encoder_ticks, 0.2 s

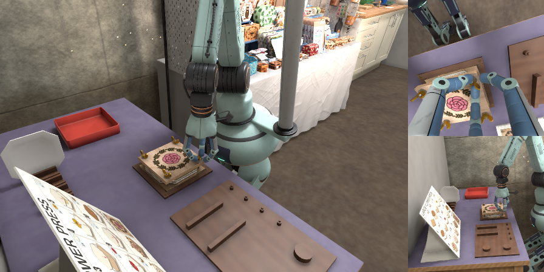R joints -31 -1 133 -10 40 -6, 261 162 64, 0 0 -100, 72 69 0, 16, tips 0 -14 145, 14 8 146, -16 7 146. Torso joints 149. Base. Camera 690 650 560, -56 -62 -54, -75 66 1
1692,2032,3556,1939,2499,1984,16,0,-14,145,14,8,146,-16,7,146,149,0,0,2048

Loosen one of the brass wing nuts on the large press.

1693,2027,3564,1938,2494,1652,17,0,-17,146,13,7,146,-14,8,146,149,0,0,2048
